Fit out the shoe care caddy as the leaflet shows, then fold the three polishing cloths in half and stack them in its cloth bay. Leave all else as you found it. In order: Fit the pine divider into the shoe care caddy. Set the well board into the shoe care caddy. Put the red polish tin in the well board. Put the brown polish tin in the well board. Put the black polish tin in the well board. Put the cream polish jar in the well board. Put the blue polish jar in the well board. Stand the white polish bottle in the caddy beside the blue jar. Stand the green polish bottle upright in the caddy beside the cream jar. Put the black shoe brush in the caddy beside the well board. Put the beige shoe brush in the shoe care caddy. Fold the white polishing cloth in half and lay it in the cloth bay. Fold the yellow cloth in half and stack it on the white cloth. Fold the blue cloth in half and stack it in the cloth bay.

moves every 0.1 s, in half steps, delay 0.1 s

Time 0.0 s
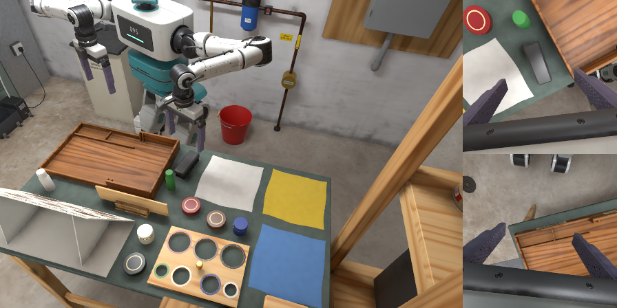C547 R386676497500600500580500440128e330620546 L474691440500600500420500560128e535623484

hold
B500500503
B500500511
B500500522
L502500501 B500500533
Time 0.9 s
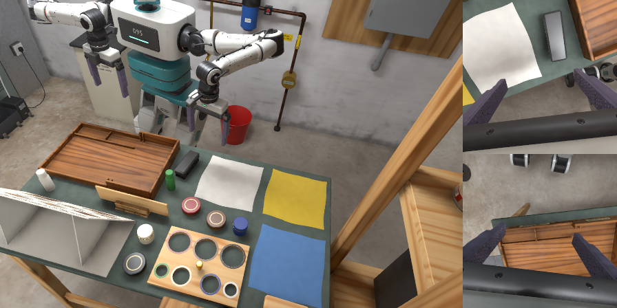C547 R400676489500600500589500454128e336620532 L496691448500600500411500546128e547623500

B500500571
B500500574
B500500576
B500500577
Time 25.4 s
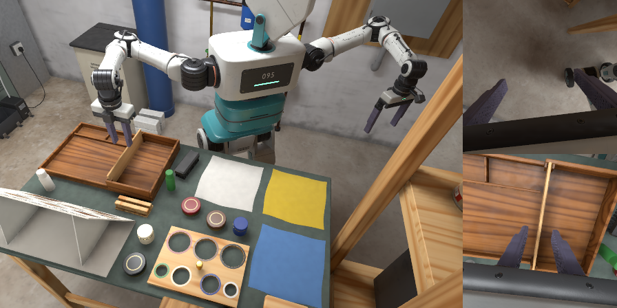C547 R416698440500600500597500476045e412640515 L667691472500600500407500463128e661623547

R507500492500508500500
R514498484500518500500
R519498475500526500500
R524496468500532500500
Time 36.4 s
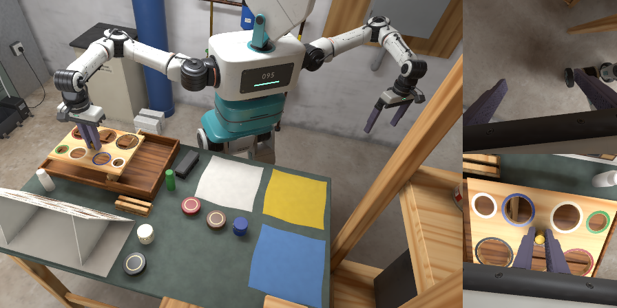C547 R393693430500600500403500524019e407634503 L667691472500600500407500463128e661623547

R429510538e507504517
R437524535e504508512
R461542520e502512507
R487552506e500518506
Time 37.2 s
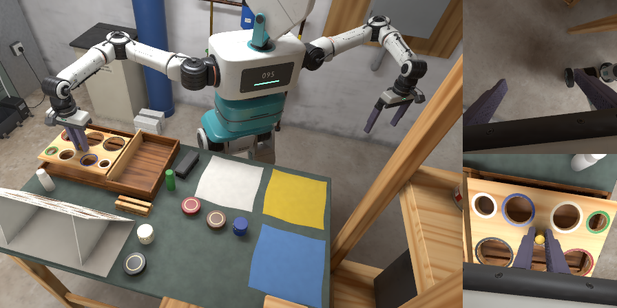C547 R378707439500600500403500524019e408638507 L667691472500600500407500463128e661623547

hold
hold
R500502500
R501508498
R501514498
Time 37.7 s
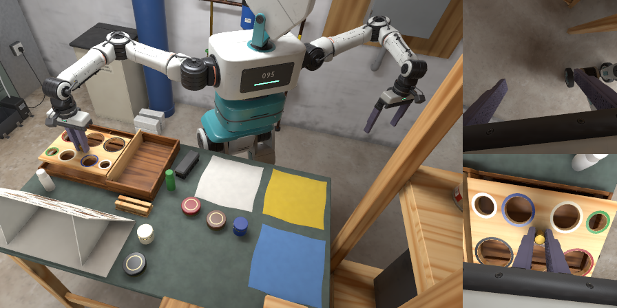C547 R378707439500600500403500524019e408638507 L667691472500600500407500463128e661623547

R502518501
R502520501
R500520500
R500520500
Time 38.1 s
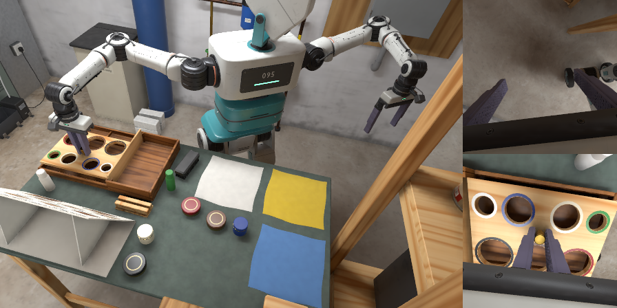C547 R379712438500600500403500524019e408639507 L667691472500600500407500463128e661623547

R500520500
R500520500
R500520500
R500518500e499512497
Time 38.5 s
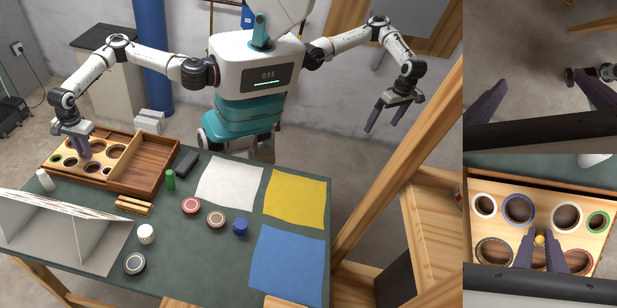C547 R378716438500600500403500524019e408640507 L667691472500600500407500463128e661623547

R500514500
R500508500
R500506500
hold
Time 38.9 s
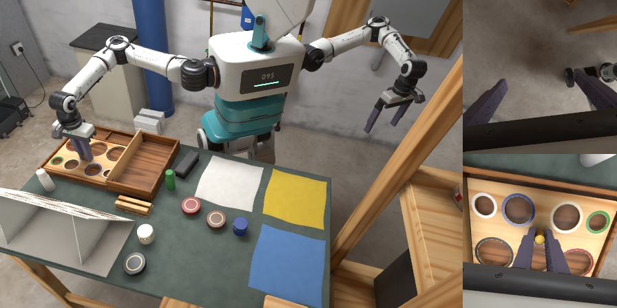C547 R378720438500600500403500524019e408642507 L667691472500600500407500463128e661623547

hold
hold
R501502498500500500531
R499500496
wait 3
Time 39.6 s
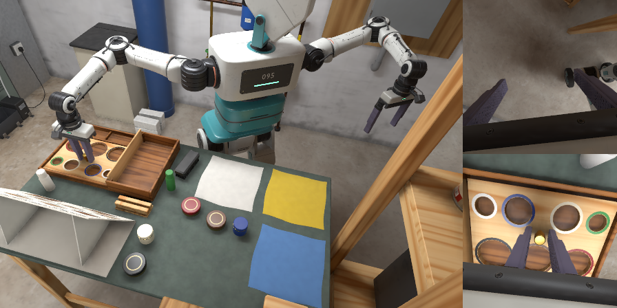C547 R378720438500600500403500524042e408642506 L667691472500600500407500463128e661623547

R500496500
R500472500
R500448500
R502438501e502488505
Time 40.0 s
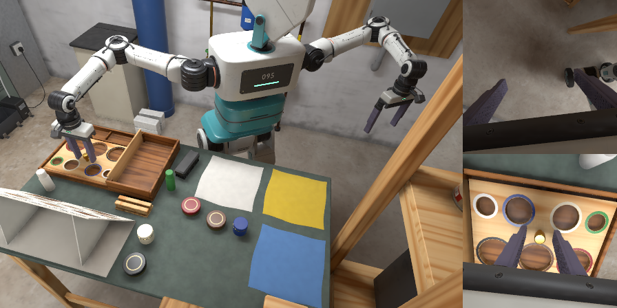C547 R378717438500600500403500524050e408641506 L667691472500600500407500463128e661623547

R502440501
R500450500
R500462500
R500478500
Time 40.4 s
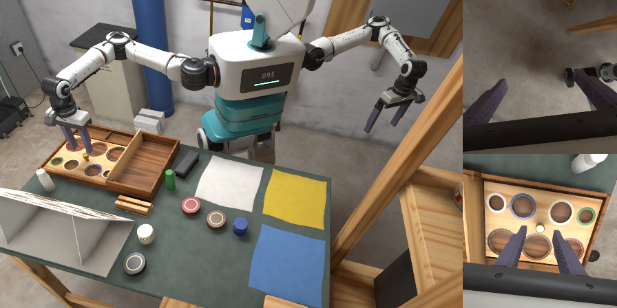C547 R378706438500600500403500524050e408637507 L667691472500600500407500463128e661623547

hold
hold
hold
R513496494500492500540
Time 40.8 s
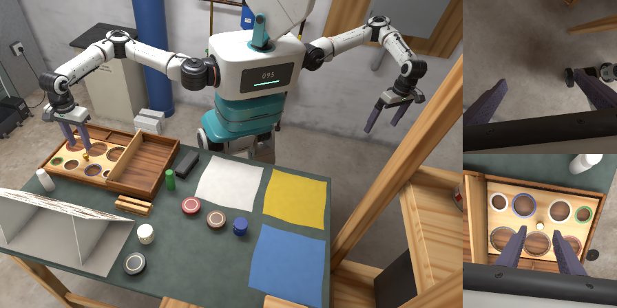C547 R378702438500600500403500524050e408636507 L667691472500600500407500463128e661623547

R526492488500482500540
R538490482500474500540
R549488477500470500540
R553486476500468500540
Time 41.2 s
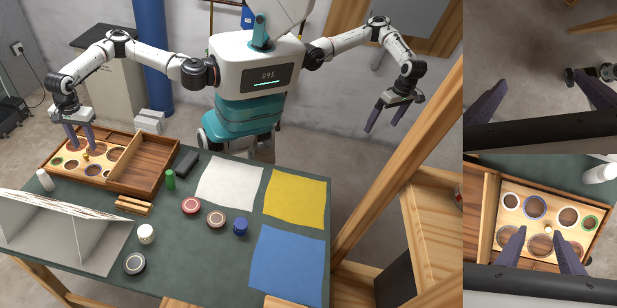C547 R385700435500600500400500509062e408636506 L667691472500600500407500463128e661623547

R553486476500466500519e495508490
R556488473501466498500e493510485
R561488471501466498500
R566490468501466498500
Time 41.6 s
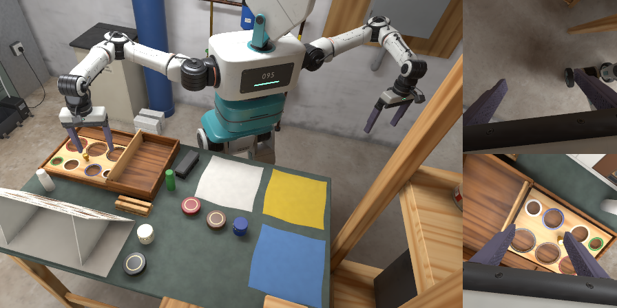C547 R397697429500600500401500483092e407636504 L667691472500600500407500463128e661623547

R570494470500466500500
R573496469498466499500
R576498465499468497500
R579500462501468498500
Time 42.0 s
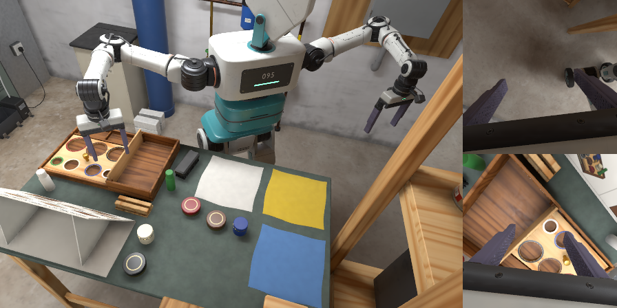C547 R413695422499600500409499458092e405636497 L667691472500600500407500463128e661623547

R584502462500468500500e487512434
R586502461500468500500
R586502461501468498500
R585502462501468498500
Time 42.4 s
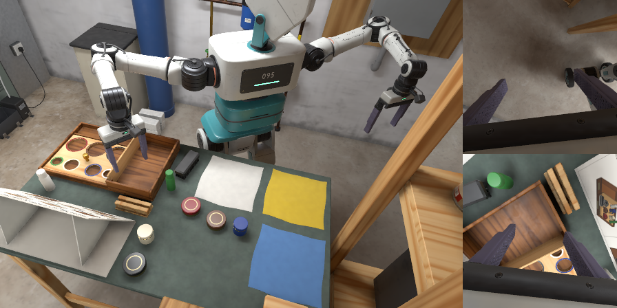C547 R430696414499600500421499439092e402637483 L667691472500600500407500463128e661623547

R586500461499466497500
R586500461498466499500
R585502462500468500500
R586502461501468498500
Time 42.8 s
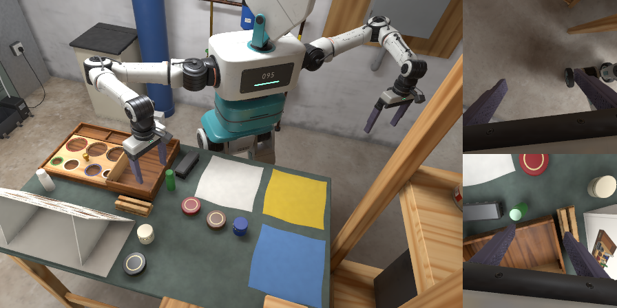C547 R451696405499600500441500419092e403639464 L667691472500600500407500463128e661623547

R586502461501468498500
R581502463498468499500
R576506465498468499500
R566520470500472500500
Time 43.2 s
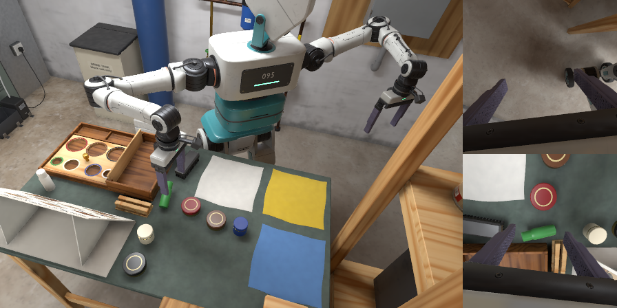C547 R470697396500600500463500407092e409643442 L667691472500600500407500463128e661623547

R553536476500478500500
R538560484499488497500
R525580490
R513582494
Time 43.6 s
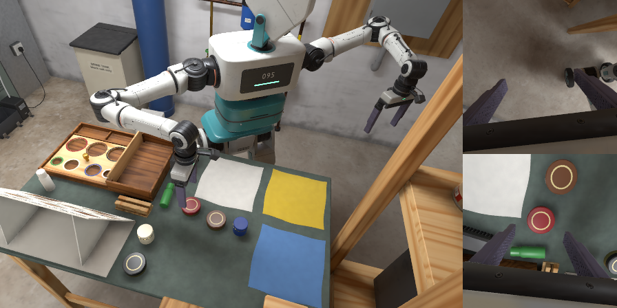C547 R480707392500600500476500403092e417648431 L667691472500600500407500463128e661623547

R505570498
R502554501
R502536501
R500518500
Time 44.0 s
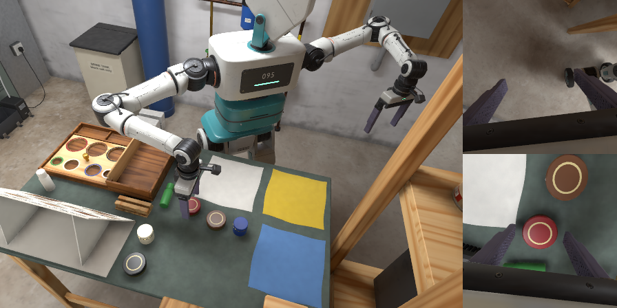C547 R482721391500600500476500403092e417651430 L667691472500600500407500463128e661623547

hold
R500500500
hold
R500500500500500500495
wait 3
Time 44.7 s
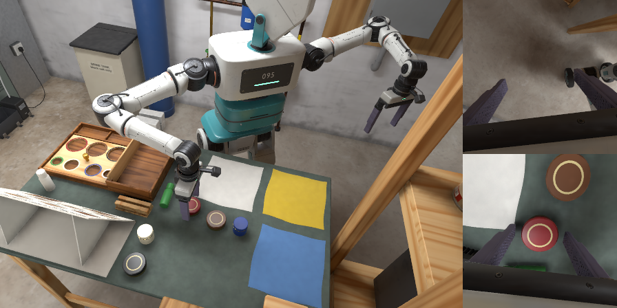C547 R482723391500600500476500403092e417652430 L667691472500600500407500463128e661623547

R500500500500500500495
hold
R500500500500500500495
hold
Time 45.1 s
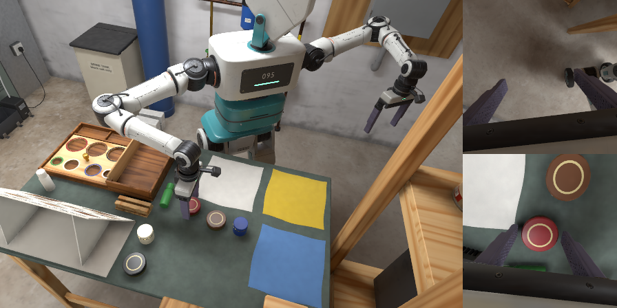C547 R482723391500600500476500403084e417652430 L667691472500600500407500463128e661623547

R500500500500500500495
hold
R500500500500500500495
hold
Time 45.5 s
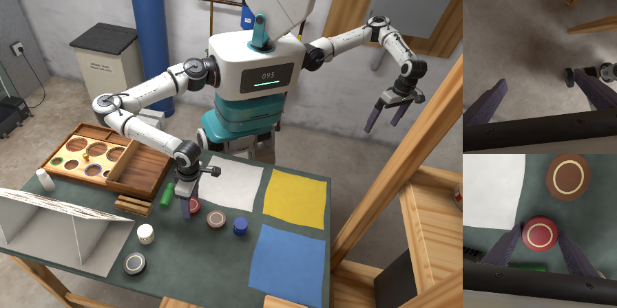C547 R482723391500600500476500403074e417652430 L667691472500600500407500463128e661623547

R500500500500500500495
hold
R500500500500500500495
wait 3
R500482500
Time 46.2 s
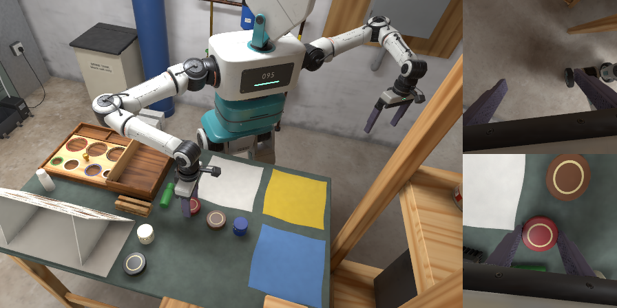C547 R482723391500600500476500403066e417652430 L667691472500600500407500463128e661623547

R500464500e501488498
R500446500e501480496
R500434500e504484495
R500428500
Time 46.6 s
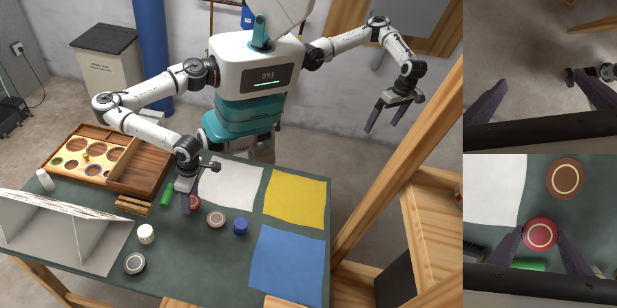C547 R482717391500600500476500403066e417649430 L667691472500600500407500463128e661623547

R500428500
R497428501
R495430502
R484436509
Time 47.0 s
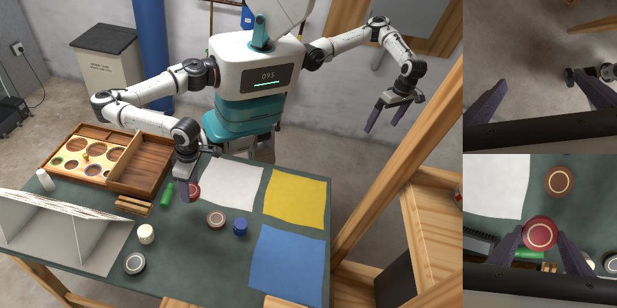C547 R481700391500600500476500403066e418647429 L667691472500600500407500463128e661623547

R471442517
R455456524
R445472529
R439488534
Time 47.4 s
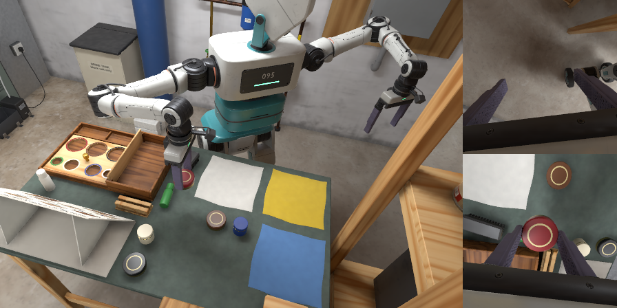C547 R475687395501600500476500403066e415644433 L667691472500600500407500463128e661623547

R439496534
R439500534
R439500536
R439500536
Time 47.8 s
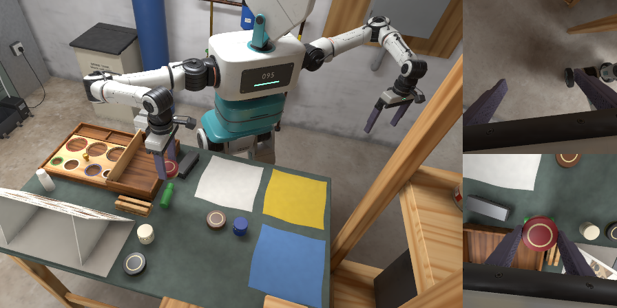C547 R462685402501600500476500403066e407642448 L667691472500600500407500463128e661623547

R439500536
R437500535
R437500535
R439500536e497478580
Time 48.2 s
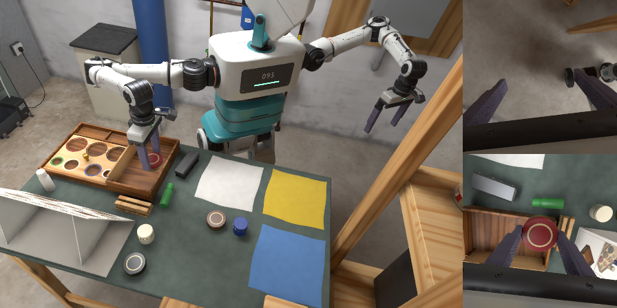C547 R450685409501600500476500403066e402639466 L667691472500600500407500463128e661623547

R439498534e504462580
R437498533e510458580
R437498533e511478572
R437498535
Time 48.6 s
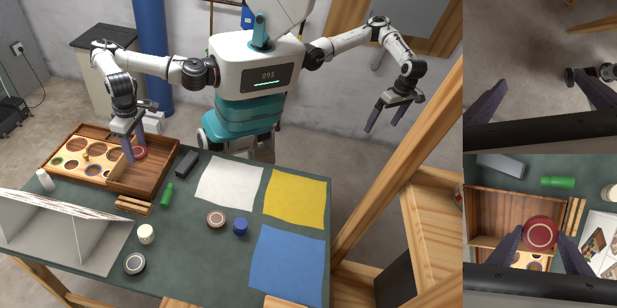C547 R434685418501600500476500403066e403633485 L667691472500600500407500463128e661623547

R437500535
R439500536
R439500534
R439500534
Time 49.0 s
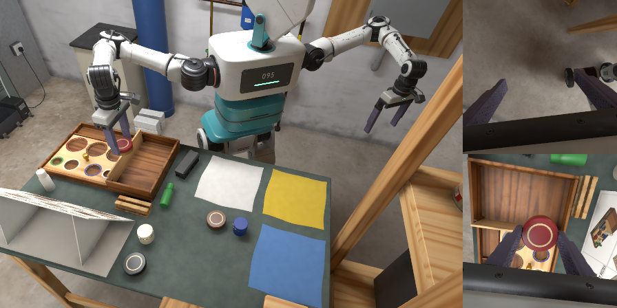C547 R420685425501600500476500403066e406632498 L667691472500600500407500463128e661623547

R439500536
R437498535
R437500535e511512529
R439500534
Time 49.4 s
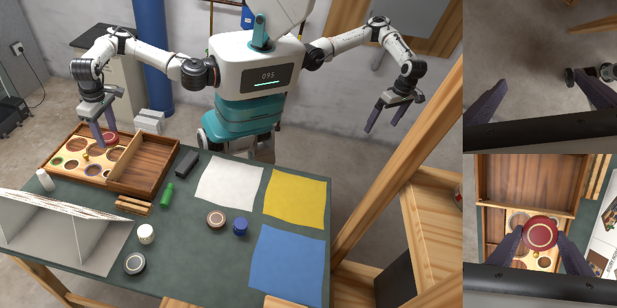C547 R406685433501600500476500403066e409633507 L667691472500600500407500463128e661623547

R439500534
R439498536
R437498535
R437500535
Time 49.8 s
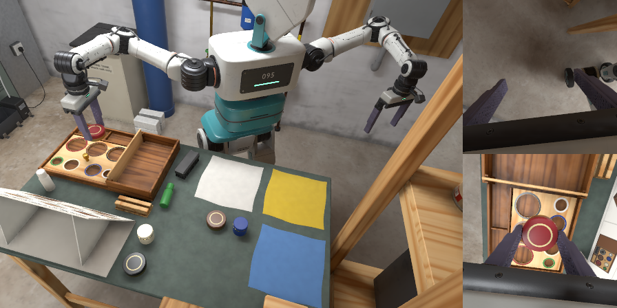C547 R393685441501600500476500403066e411635512 L667691472500600500407500463128e661623547

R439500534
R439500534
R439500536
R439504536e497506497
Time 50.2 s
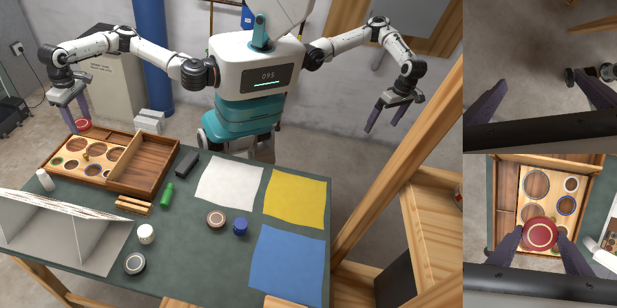C547 R379685449501600500476500403066e412634514 L667691472500600500407500463128e661623547

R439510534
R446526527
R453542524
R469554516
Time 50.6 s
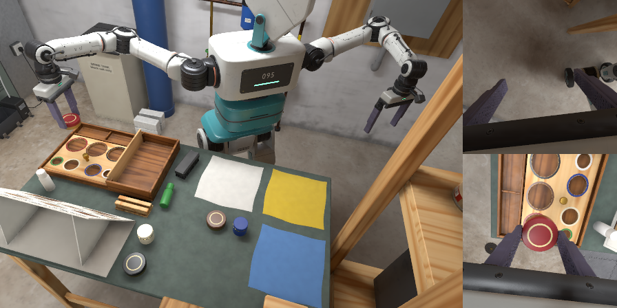C547 R366688456501600500476500403066e411636513 L667691472500600500407500463128e661623547

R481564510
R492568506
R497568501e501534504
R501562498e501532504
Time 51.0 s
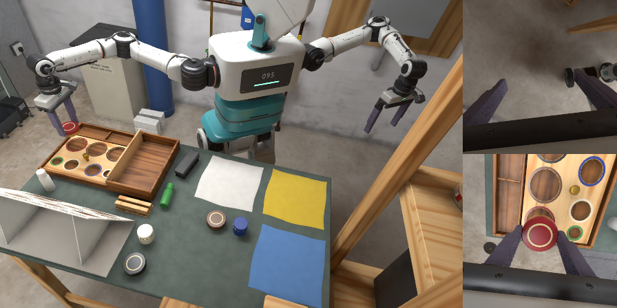C547 R361702459500600500476500403066e411641514 L667691472500600500407500463128e661623547

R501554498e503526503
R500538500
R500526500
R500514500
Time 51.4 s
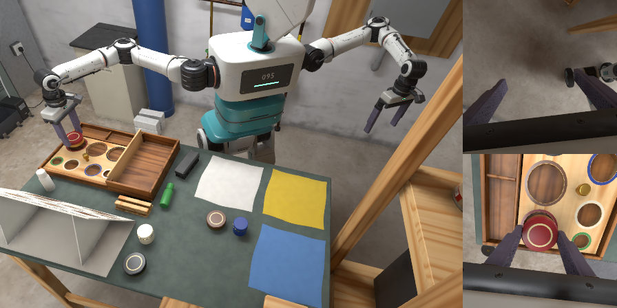C547 R361714459500600500476500403066e411647514 L667691472500600500407500463128e661624547

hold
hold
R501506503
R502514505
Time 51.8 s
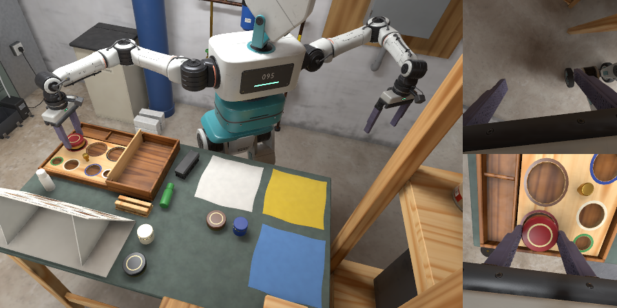C547 R361716459500600500476500403066e411647514 L667691472500600500407500463128e661623547

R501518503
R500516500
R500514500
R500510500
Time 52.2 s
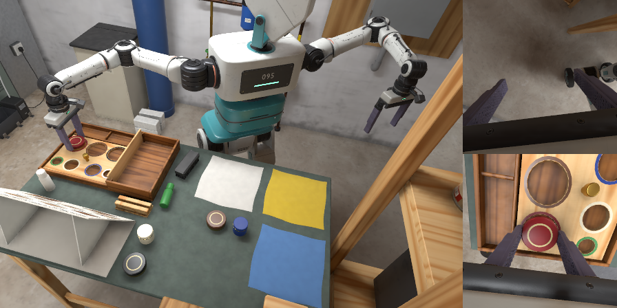C547 R361720459500600500476500403066e412649514 L667691472500600500407500463128e661624547

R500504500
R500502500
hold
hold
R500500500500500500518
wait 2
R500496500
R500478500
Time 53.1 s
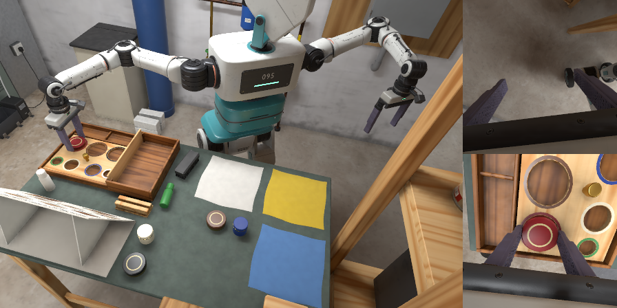C547 R361721459500600500476500403066e412649514 L667691472500600500407500463128e661624547

R500458500
R500450500e500486500
R500450500
R500460500
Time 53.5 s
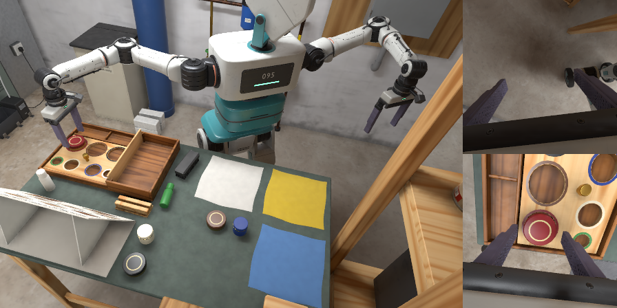C547 R361712459500600500476500403084e412646514 L667691472500600500407500463128e661623547

R500468500
R500482500
hold
hold
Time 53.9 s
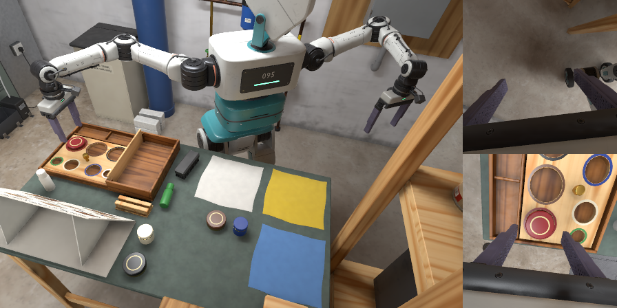C547 R361706459500600500476500403084e411643514 L667691472500600500407500463128e661623547

R508484496500500500506
R516464491
R524448487
R531438485e502478501
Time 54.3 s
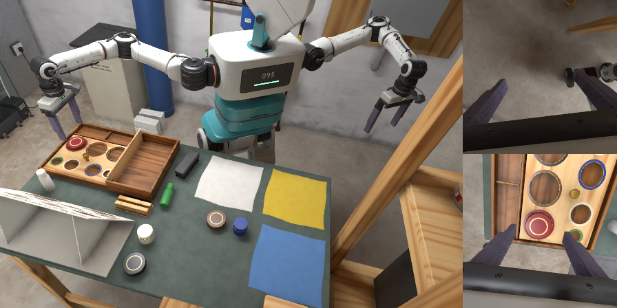C547 R363701458500600500476500403090e412641515 L667691472500600500407500463128e661623547

R539440480e502482501
R547446474500500500500e501482498
R556462469e501486498
R563478465
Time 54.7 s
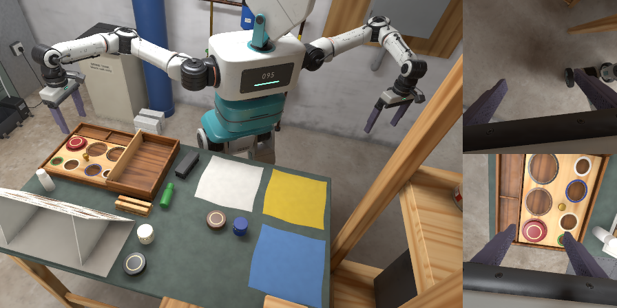C547 R373688453499600500476500403090e412637515 L667691472500600500407500463128e661623547

R564488463
R567496462
R567500460
R567500460
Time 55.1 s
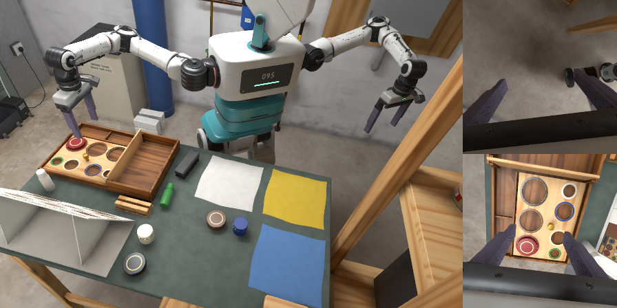C547 R387686445499600500476500403090e412635514 L667691472500600500407500463128e661623547

R567502462e490504481
R568502463e487506476
R567500460
R567500460
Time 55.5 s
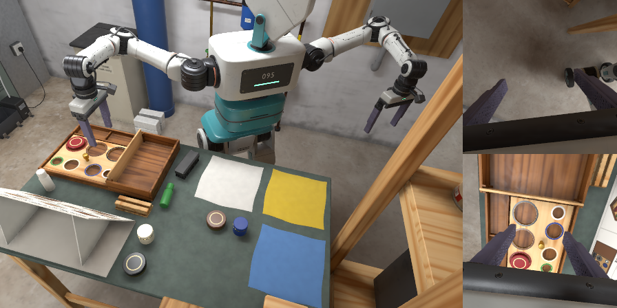C547 R402686436499600500476500403090e410635510 L667691472500600500407500463128e661623547

R568500463
R568500463
R567500462
R567500462
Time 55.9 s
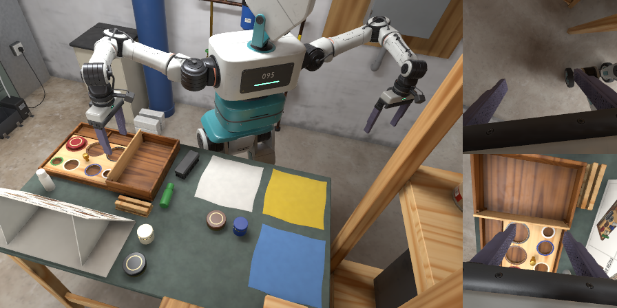C547 R417686428499600500476500403090e407633502 L667691472500600500407500463128e661623547

R567500462e485504442
R567500460
R567500460
R568500463
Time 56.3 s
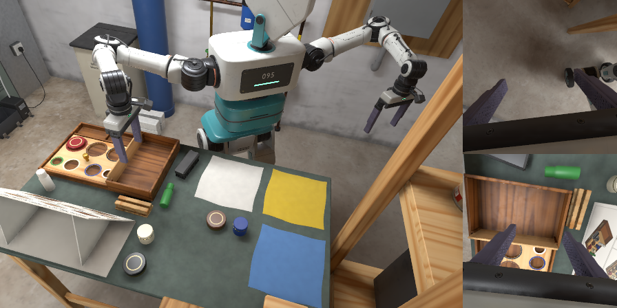C547 R432686419500600500476500403090e403633488 L667691472500600500407500463128e661623547

R568500463
R567500462
R567500462
R567500460
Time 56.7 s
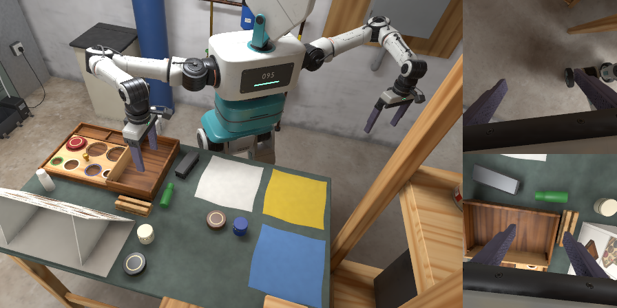C547 R447686410500600500476500403090e402634471 L667691472500600500407500463128e661623547

R567500460
R567500462
R567500462
R567500462
